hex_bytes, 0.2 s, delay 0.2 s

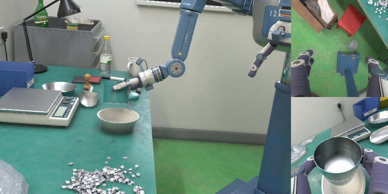R -76 409 1299, -91 40 -10, 6 36 93, 88, tips 0 -56 145, 12 50 147, -12 50 147. L 366 222 903, 0 100 0, -72 0 70, 126, tips 0 75 145, 12 -74 147, -12 -74 147. Camera 551, 3 32 95, 100 -8 0

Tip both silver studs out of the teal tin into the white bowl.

86CA338257428207106AD800800800800800800800800800800800800800800800000800800800800800800800800800
